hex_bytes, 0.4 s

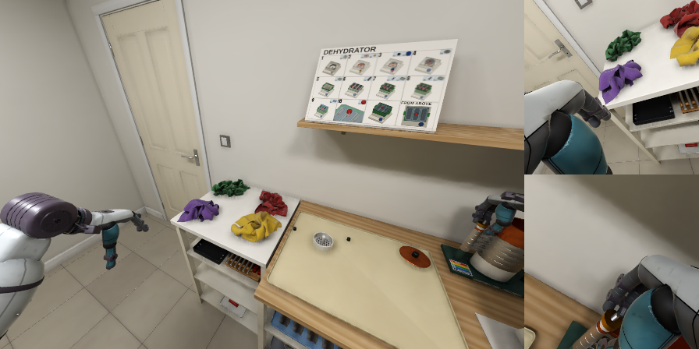R 822 464 477, 2 100 3, 49 -4 87, 36, tips 22 32 153, 35 89 155, 9 88 155. L -443 473 405, 0 100 0, -7 0 -100, 119, tips 21 14 152, 30 -130 154, 6 -130 154. Base. Camera 684, 0 47 88, 100 0 0

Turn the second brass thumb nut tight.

7F592B80B800800800BEA8008008007FD7E17FE8017FE8058008008008008008000008008008008008008008008008008008017FB
